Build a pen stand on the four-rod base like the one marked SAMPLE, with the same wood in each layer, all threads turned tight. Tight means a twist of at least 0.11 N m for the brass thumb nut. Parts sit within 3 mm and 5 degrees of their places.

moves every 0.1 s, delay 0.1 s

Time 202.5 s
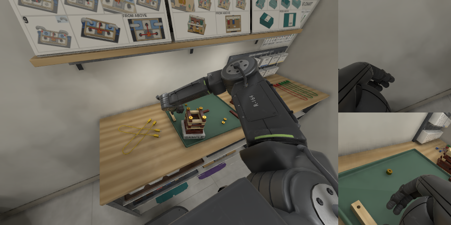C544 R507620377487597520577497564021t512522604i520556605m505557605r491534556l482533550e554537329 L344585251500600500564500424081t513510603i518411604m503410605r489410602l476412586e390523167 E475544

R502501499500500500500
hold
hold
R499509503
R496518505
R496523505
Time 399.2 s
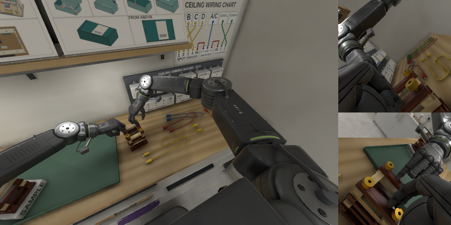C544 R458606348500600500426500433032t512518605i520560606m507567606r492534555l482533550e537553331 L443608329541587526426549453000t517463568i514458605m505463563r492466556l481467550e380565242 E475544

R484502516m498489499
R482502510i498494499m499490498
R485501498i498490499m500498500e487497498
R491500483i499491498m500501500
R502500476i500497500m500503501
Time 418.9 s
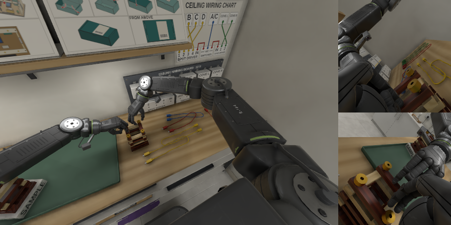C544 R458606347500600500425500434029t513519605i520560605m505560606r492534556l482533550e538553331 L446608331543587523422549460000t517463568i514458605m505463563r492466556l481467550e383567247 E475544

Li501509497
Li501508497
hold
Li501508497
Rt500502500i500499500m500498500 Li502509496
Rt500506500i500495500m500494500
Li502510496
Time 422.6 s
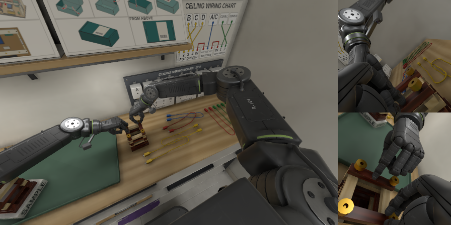C544 R458607345501600500400501499006t511530604i518545604m505552606r492535547l482535543e549542331 L445608332543587523423549459000t517463568i521458606m505463563r492466556l481467550e383568247 E475544

R501500503500543501500
R501500504500530502500t507531483i499489495m500475485r500501500
R501500505t509530483i500492496m500473484
Rt510531483i500495497
R501501504500503500500
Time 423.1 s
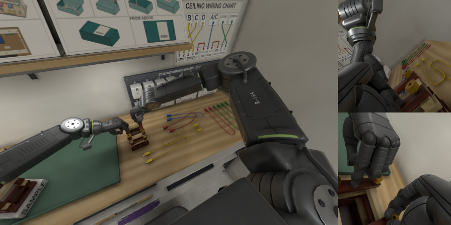C544 R458606346499600500412499547004t508531603i519541602m505554606r491536547l482535543e548534330 L446608331543587522422549460000t517463568i514457605m505463563r492466556l481467550e383568247 E475544

Rt510531483i499497499
Li503514494
hold
Rt509528486m500475486
Rt504514495i499499499m500488495 Li504516493
Rt500499500i500500499m501500500 Li505516493
Rt500499500i500501500m501501500
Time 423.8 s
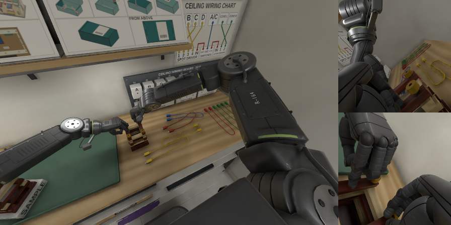C544 R458606346499600500413499549004t509531603i519541602m503554606r491536547l482535543e548534330 L446608331543587522422549460000t517463568i514459605m505463563r492466556l481467550e383568247 E475544

Rt500498500i500502500m501501500
Rt500498500i500503501m500501500
Rt500496500i501505501m500503500
Rt502490500i502516502m500508498r500499503l500499503
R500501504t503491501i502521503
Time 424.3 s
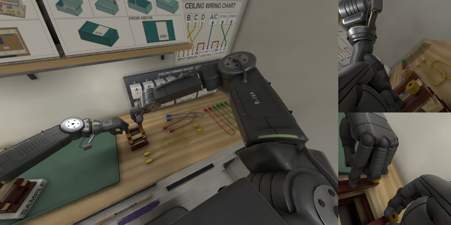C544 R458606346499600500413499549011t509527603i520542602m504558607r491536547l482535543e547534330 L446608331543587522422549460000t517463568i514460605m505463563r492466556l481467550e383568247 E475544

Ri500525503m501503499r500498506l501498505
R499501505t502497501i500527504m501498500r500500503l500500503
Ri499509501m501496500r500501503l500500503
Ri500496500r500500502
Rt501500500i500492500r500500502
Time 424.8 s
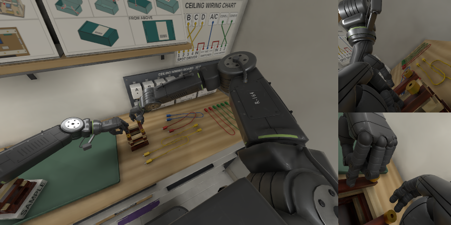C544 R458606346499600500413499550034t512518604i520568605m505561605r491535553l481534548e547534330 L446608331543587522422549460000t517463568i514460604m505463563r492466556l481467550e383567247 E475544

Ri500494500l501500501 Li504514494
Ri500497500r500499501
hold
Rl500499501
Rr500499501
Rr500500501
hold
R498501501
Li504513493
R498502501 Li504513494
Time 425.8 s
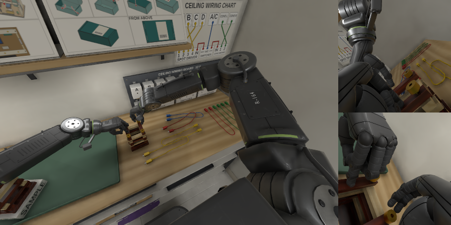C544 R458606346499600500413499550029t513519604i520560605m506560605r492534556l482533550e547534330 L446608331543587522422548460000t517463568i514460604m505463563r492466556l481467550e383567247 E475544

Li503512494
hold
hold
R499501502500495500500 Li503512494
R499501501500490500500 Li504514494
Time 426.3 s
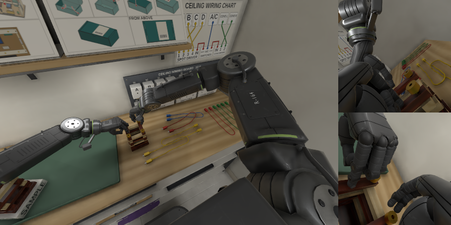C544 R457606346499600500413499549029t513519604i520560605m506560605r492534556l482532550e547534330 L446608331543587522422549460000t517463568i514459605m505463563r492466556l481467550e383568247 E475544

R500501502499485499500 Li502512495
R500501502499481499500
R500501502500478500500 Li504515493
R500500501500476500500
R500500500500476501500
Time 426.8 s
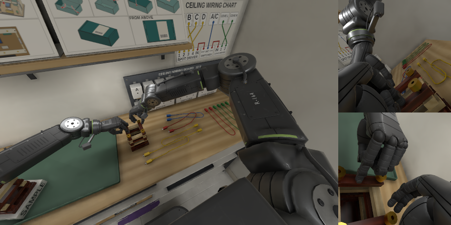C544 R458607346500600500404500527029t513519604i520560605m506560605r492534556l482533550e548535330 L446608331544587522423549460000t517463568i515458605m505463563r492466556l481467550e383567246 E475544

R500500502500476500500e502519503 Li505516493
R499501503500476500500
R499501502500476500500 Li505516493
R499501501500475500500
R500501501500475500500 L500515501i504514493
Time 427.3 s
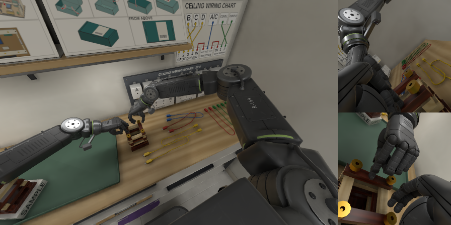C544 R457607346501600500400501494029t513519604i520560605m506560605r492534556l482533550e549542331 L446608331543587522422549460000t517463568i514460605m505463563r492466556l481467550e383568247 E475544

R499501501500475501500 Li504514494
R499501500499476501500
R499501501499476500500e488511500 Li505515493
R500501501500476500500
R499501501500476500500
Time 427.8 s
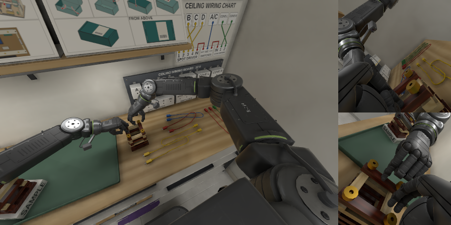C544 R457606346500600500408500460029t513519604i520560605m506560605r492534556l482532550e546550332 L446608331543587522422549460000t517463568i514460605m505463563r492466556l481467550e383568247 E475544

R499501501500477500500 Li504514493
R499501501500480500500
R499501501500484500500
R500501501500490499500
Li505516492
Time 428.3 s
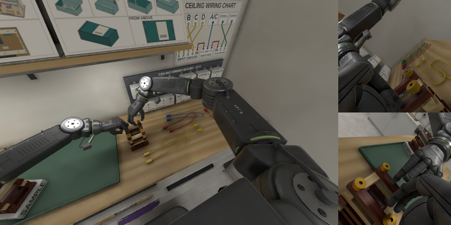C544 R457606346500600500424500435029t513519604i520560605m506560605r492534556l482532550e539553331 L446608331543587522422549460000t517463568i514459605m505463563r492466556l481467550e383567247 E475544

Li504515493
R500501501500499500500
Li505515493
Li505516492
Li505517492
R499501502
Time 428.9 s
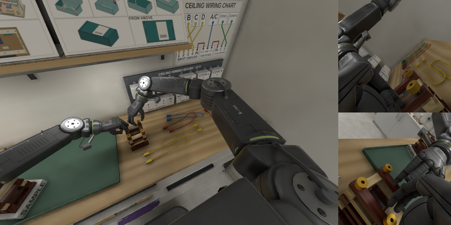C544 R457606346500600500426500433029t513519604i520560605m506560605r492534556l482532550e538553331 L446608331543587522422549460000t517463568i514459605m505463563r492466556l481467550e383568247 E475544

R499501503
R499501504
R499501503
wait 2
Rt500503500i500498500m500497500
Rt500505500i500496500m500495500
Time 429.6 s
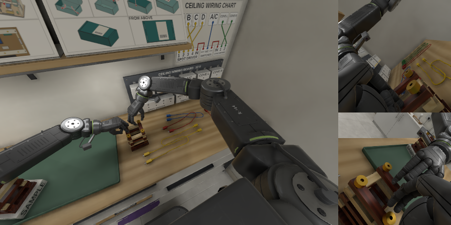C544 R457606347500600500426500433029t513519604i520560605m506560605r492534556l482533550e537553331 L446608331543587522422549460000t517463568i514460605m505463563r492466556l481467550e383567247 E475544

Ri500496500m500495500
Rt500504500i500496500m500495500
Rt500504500i500495500m500495500 Li505517492
Rt500504500m500495500
Rt500504500i500495500m500495500 Li505516492
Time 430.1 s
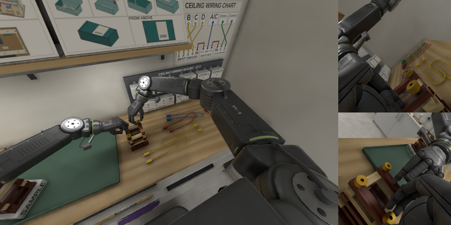C544 R457606347500600500426500433017t513524604i520555605m506553605r492534556l482532550e537553331 L446608331543587522422549460000t517463568i514460605m505463563r492466556l481467550e383567247 E475544

Rt500499500i500495500 Li505516492
Ri500495500m500500499
Ri500495500
Rt501510498i499497499m499495498r500500499
Rt502523492i498491496m499488495r500500497l501501498
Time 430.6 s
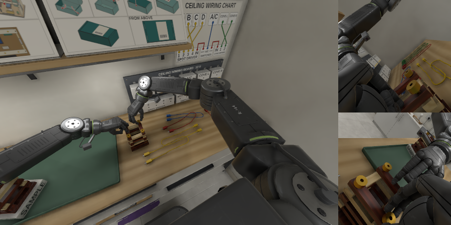C544 R457606347500600500426500433014t513524605i521549606m506551605r492534556l482532550e537553331 L446608331543587522422549460000t517463568i514459605m505463563r492466556l481467550e383567247 E475544

Rt502525491i497490495m499487495
Rt502525490i497488495m499487494
Rt502525489i497488495m499486494r500500498l500500498
Rt502527488i498487494m500486493r500500498
Rt502530485i498485493m500484491r500500498l500500498
Rt503533483i498483492m499482490r500500498l500500498
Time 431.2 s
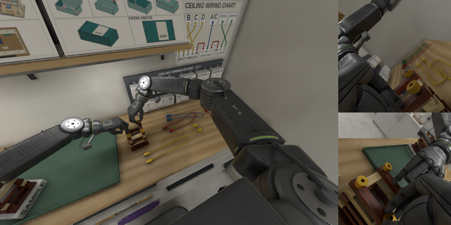C544 R457606346500600500426500433009t514528604i519549605m505549605r492534552l482533547e537553331 L446608331543587522422549460000t517463568i514460605m505463563r492466556l481467550e383568247 E475544

Rt501526488i498488495m497485493r500500498
Rt501530485i498486494m497484491r500500498l500501498 Li505517491
Rt501528486i497487494r500501498
Rt501529486r500501498l500501498
Rt502531483i496486493m502482489 Li506517491
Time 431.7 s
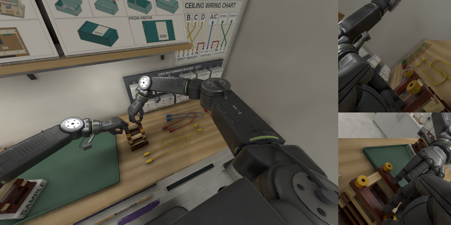C544 R457607347500600500426500433006t513529604i521547605m502549605r492534549l482534544e537553331 L446608331543587522422549460000t517463568i514460604m505463563r492466556l481467550e383568247 E475544

R498500501500506500500t504533481i497484492m503483490r500501499l500501499 Li506517491
R498500501500515500500e513493501 Li506518491
R498500502500526500500
R498500503500536500500 Li506517491
R498500503500538501500e525483500 Li505517491
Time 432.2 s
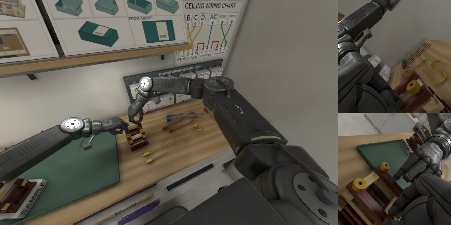C544 R457607346501600500418501443009t512528604i514549604m503550605r492535547l482535543e540552332 L446608331543587523422549460000t517463568i514460605m505463563r492466556l481467550e383568247 E475544

R499500503500532501500
R499500503500525501500
R499500504500520501500
R499500505500518501500t512535481r499501499
R499500505500517500500e502486499 Li506518491
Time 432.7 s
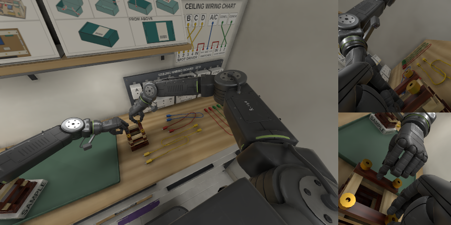C544 R457607346500600500402500481008t506528603i515547604m503550605r492535547l482535543e548547332 L446608331543587523422549460000t517463568i514459605m505463563r492466556l481467550e383568247 E475544

R499500505500522500500e499477498
R499501505500532500500t515535480i501485493e494465496 Li506519491
R500501502500494500500e499507501
Rt518535480i501487494
R501501503
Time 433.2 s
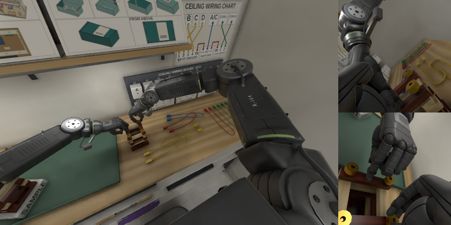C544 R457607346501600501400501507007t503528603i516546604m503550605r491536547l481535543e548539331 L446609331543587523422549460000t517463568i514459605m505463563r492466556l481467550e383568247 E475544

Rt519536480 Li506518491
Li506518490
Rt508519493i500493497m501490496
Rt499500500i499500500m500499500 Li505517491
Rt499499500i499501500m500501500
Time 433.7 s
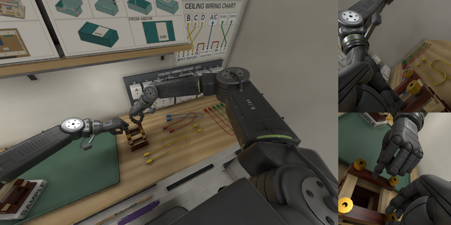C544 R457607346500600500400500491008t509529603i518547604m503550605r491536547l481535543e549545331 L446609331543587522422549460000t517463568i514461604m505463563r492466556l481467550e383568247 E475544

Rt500498500i499502500m500501500
Rt501498499i499503500m500501499 Li505517491
Ri499503500m500502499
Rt503491500i500511500m500509499r500499503l501498502
Rt504493501i502513501m501510500l500499502
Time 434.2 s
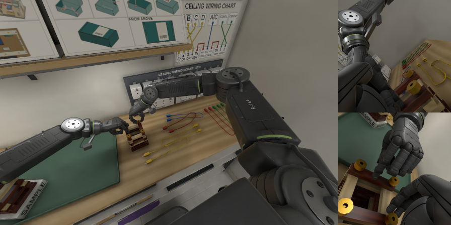C544 R457607346500600500400500491014t507525603i517550604m503553605r491536547l481535543e549545331 L446608331543587522422549460000t517463568i514460604m505463563r492466556l481467550e383568247 E475544

Rm502506500r500498506l500498504
Rt503498501i502503501m502501501r500500503
Ri501499500m501498500r500500503l500500501
Rr500500502l501500501
Rt501501500l501500501
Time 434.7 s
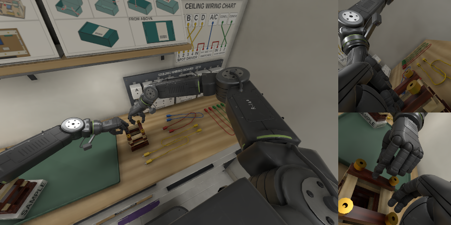C544 R457607346500600500400500491030t512518604i520561605m505560605r491535553l481533547e549545331 L446608331543587522422549460000t517463568i514460604m505463563r492466556l481467550e383568247 E475544

Rr500500502
Rl500500501 Li505517492
Rr500500501l500500501
R499500501l500500501 L500514500
R500494501r500499501l500500501 L500503500i505517491
R499487501 L499490500
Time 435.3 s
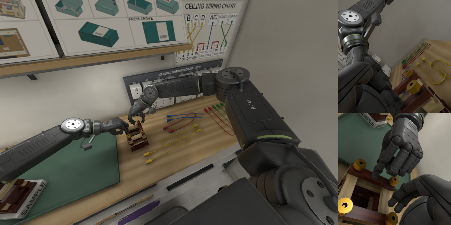C544 R457607346500600500400500491029t513519604i520561605m505560605r491534555l482533549e549545331 L446609331543588522422548460000t517463568i515461604m505463563r492466556l481467550e383568247 E475544

R500482500l501500501 L499479499
R500481498 L499471498i504511494
R501486497 L501474497i498493504
hold
R501497499 Li499494503
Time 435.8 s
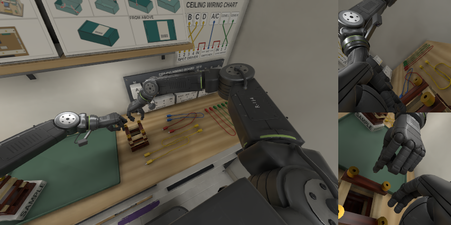C544 R458601345500600500400500491029t513519604i520561605m505560605r491534556l482533550e551542329 L447601330542588522422547459000t517464568i516468601m505463563r492466556l481467550e383563245 E475544

Li499497501
Li500497501
hold
hold
hold
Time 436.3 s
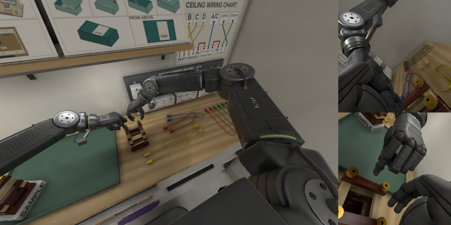C544 R458601345500600500400500491029t513519604i520561605m505560605r491534556l482533550e551541329 L447600330542588522422547459000t517463568i515463604m505463563r492466556l481467550e382562245 E475544

R502499497
R502499496 L501500498
hold
hold
hold
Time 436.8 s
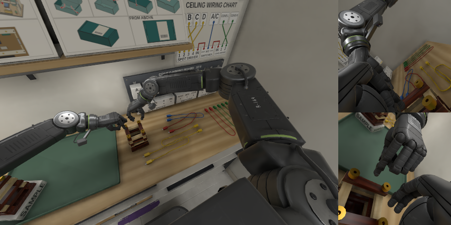C544 R458600344500600500400500491029t513519604i520561605m505560605r491534556l482533550e551541329 L447600330542588522422547459000t517463568i515463604m505463563r492466556l481467550e382562245 E475544

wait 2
Rt508504501i501507501m500503501
Rt530518496i501519499m500514504r500499510l500500502
Rt542535484i502544489m500539500r498514535l498502519
Rt536549469i502549479m499553490r495553543l492526537
Rt508553462i501539478m499552478r494582520l486563525
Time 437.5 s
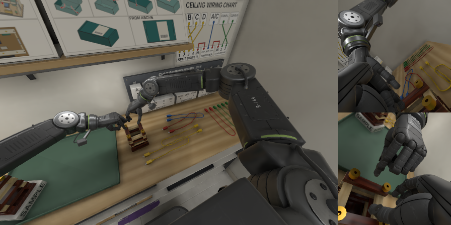C544 R458600344500600500400500491035t549540598i521591602m505585609r491536579l480532561e551541329 L447600330542588522422547459000t517463568i515463604m505463563r492466556l481467550e382562245 E475544

Rt492539470i500518486r496575493l486567503
R501499499t493517486i500505495m499509493r499535487l490539492
Rt495506496i498496504m499497502r500510493 L501500499
Rt491496504i493472519m499470516r500487508l500498501
Rt484484508i492445524m500431506r503450512l502477509
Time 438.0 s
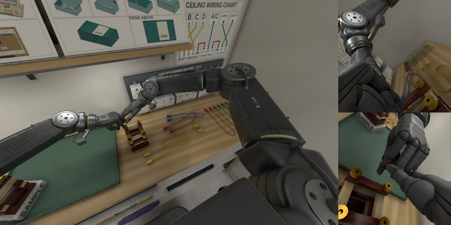C544 R458601344501600501400501490028t558579567i521616586m503622592r486615588l468596578e551541329 L446600330542588522422547459000t517463568i515463604m505464562r492466556l481467550e382562244 E475544

Rt474473506i494435516m501421478r505423488l510445498
Rt468464496i498451504m502443462r505434461l513441475
Rt477472493i501470497r503466457l508460467
Rt486483496l505488473
Rt495494498i501493498l503499489
